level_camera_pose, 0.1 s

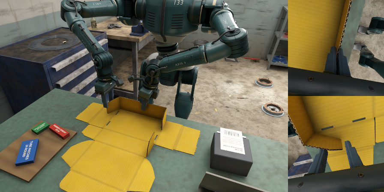R -167 526 754, -1 100 0, -41 0 -91, 38. L -2 542 738, -20 98 8, 40 0 92, 3. Base. Camera 592, 0 55 84, 100 0 0
R458632439499600500459500409038 L500635435480598508540500592003 B500500500

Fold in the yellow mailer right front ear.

R462632433503600498459499409038 L500638435481598508540500591000
